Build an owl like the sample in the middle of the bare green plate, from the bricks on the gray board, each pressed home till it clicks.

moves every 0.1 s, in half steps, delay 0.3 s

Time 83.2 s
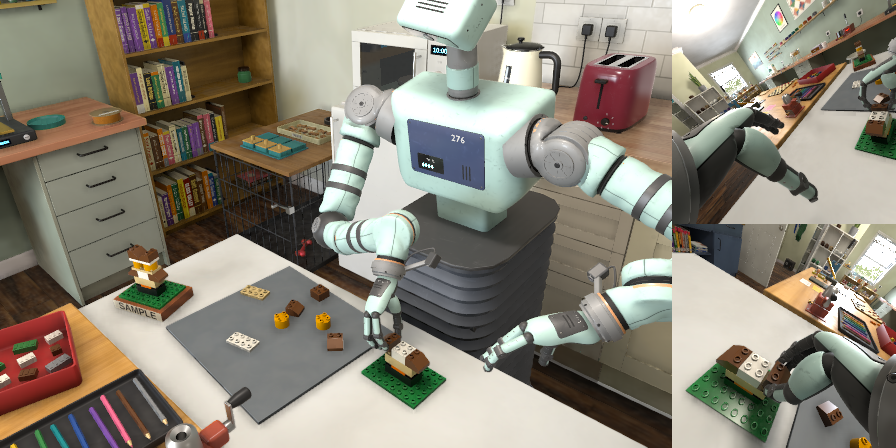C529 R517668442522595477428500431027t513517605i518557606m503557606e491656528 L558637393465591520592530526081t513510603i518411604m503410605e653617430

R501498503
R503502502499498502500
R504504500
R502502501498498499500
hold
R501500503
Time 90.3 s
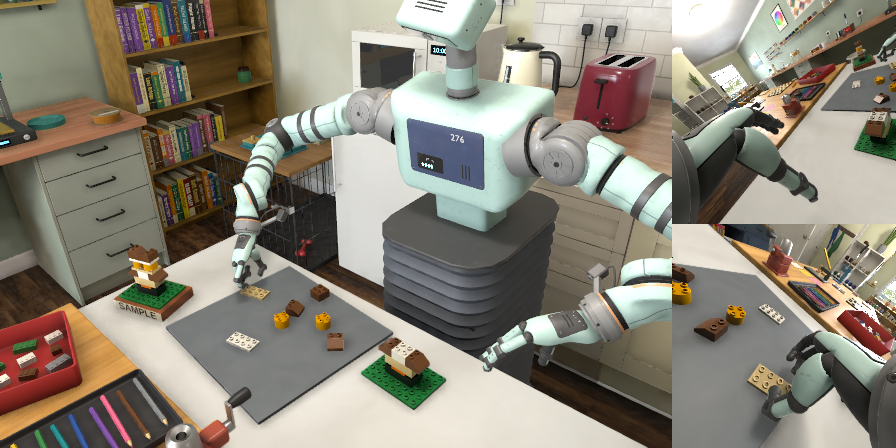C529 R445677505523597487453499412027t513512591i513567591m505536562e457622603 L558637393465591520592530526081t513510603i518411604m503410605e653617430

hold
hold
R503498502
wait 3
R500520500
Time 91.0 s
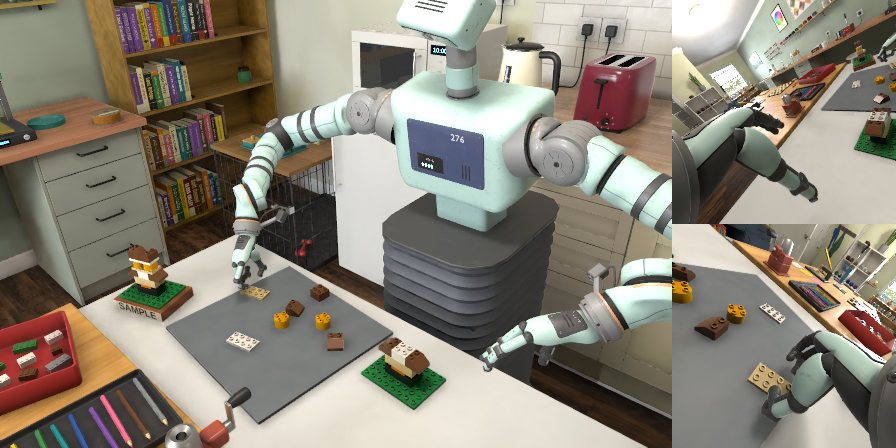C529 R445677505523597487453500412027t513512591i513567591m505536562e457622603 L558637393465591520592530526081t513510603i518411604m503410605e653617430

R500542500
R502536501
R502520501
R501508503
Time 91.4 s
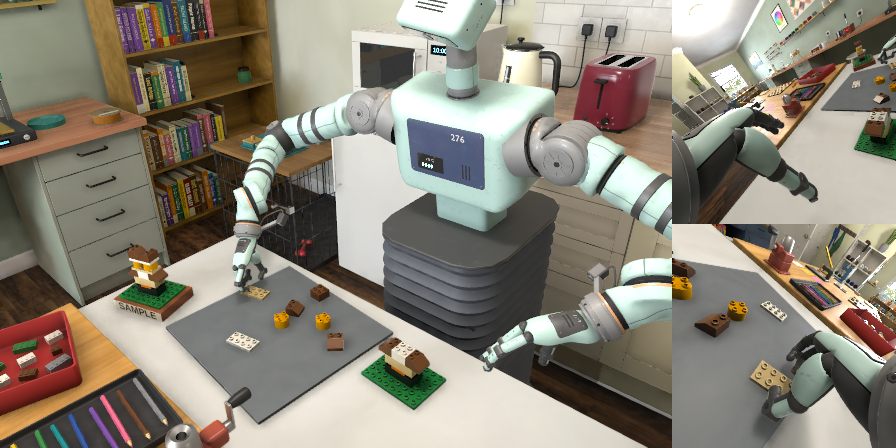C529 R445681505523596487453500412027t513512591i513567591m505536562e457623603 L558637393465591520592530526081t513510603i518411604m503410605e653617430

R501502503
hold
hold
R500500500t500505500i500495501
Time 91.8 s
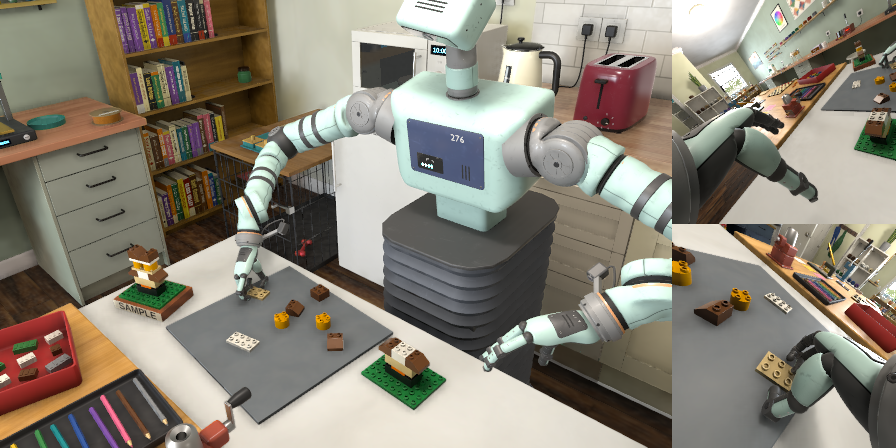C529 R445685505523597487453500412027t513512591i513567591m505536562e458627602 L558637393465591520592530526081t513510603i518411604m503410605e653617430

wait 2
Ri501495500
Ri501495500
Rt500499500i501495500
Rt500498500i500499500
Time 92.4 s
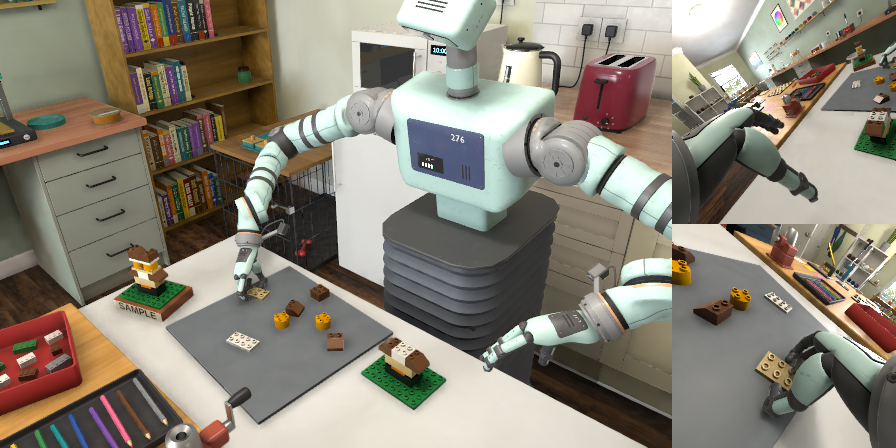C529 R445686505523597487453500412020t514516591i514562592m505536562e458627602 L558637393465591520592530526081t513510603i518411604m503410605e653617430

Rt500501500i500498499m500500499
Rt500503499i500497498m500500497
hold
Rt500504499i501496499m500500497
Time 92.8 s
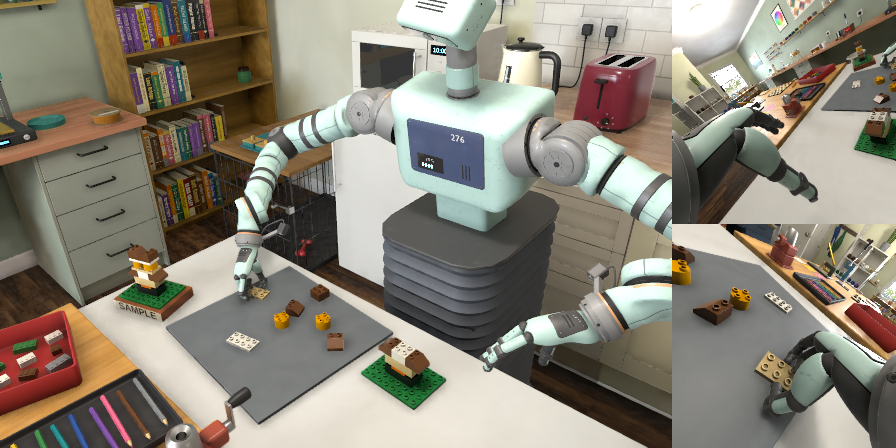C529 R445686505523597487453500412018t514517590i514558592m505536562e458627602 L558637393465591520592530526081t513510603i518411604m503410605e653617430

Rm500500497
Rt500501500i501497500
Ri500497500m500500498
hold
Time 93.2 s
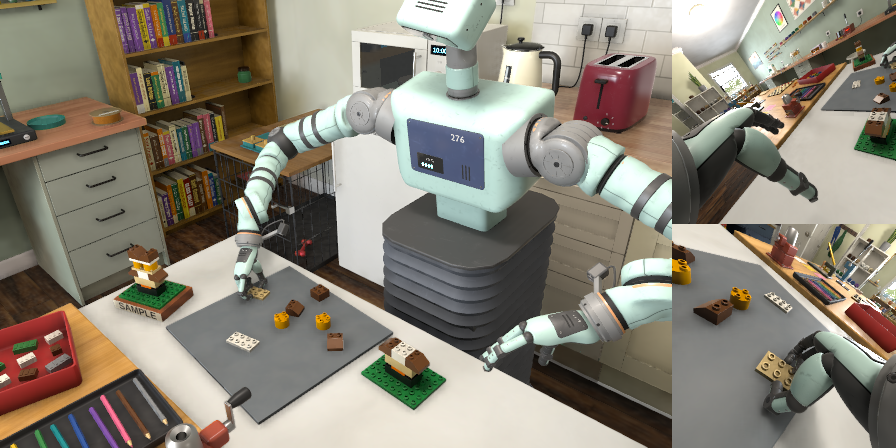C529 R445686505523597488453500412016t514518590i514558591m505537559e459627602 L558637393465591520592530526081t513510603i518411604m503410605e653617430

R503492499
R505482498
R515472490
R530462476500502500500
R548458460500504500500
